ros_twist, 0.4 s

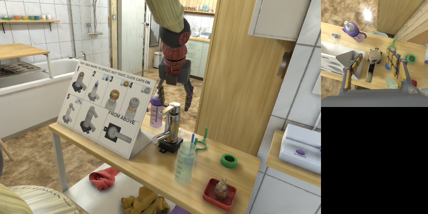R 579 261 199, 33 28 -90, 65 -76 0, 81. Camera 141 -273 503, 52 74 -43, 84 -54 8

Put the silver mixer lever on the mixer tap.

twist: {linear: {x: -0.054, y: -0.027, z: 0.180}, angular: {x: 0.00, y: 0.00, z: 0.00}}
gripper: {position: 0.090}
